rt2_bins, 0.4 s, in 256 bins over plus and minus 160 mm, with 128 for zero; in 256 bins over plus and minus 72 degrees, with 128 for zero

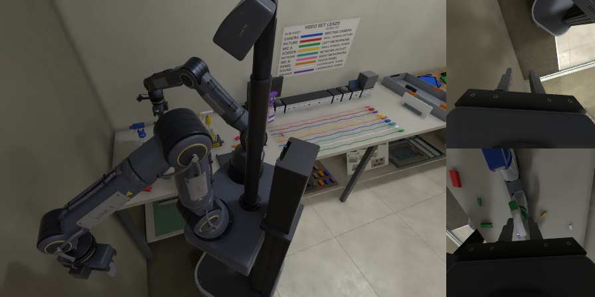R 580 -201 238, 0 0 -100, 56 -83 0, 31. L 190 469 321, 0 0 -100, -91 -41 0, 36. Base. Camera -215 493 970, 38 -62 -69, -87 -50 -3

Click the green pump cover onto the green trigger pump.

0 129 129 129 128 128 128 184 128 128 128 128 128 128 171 128 128 128
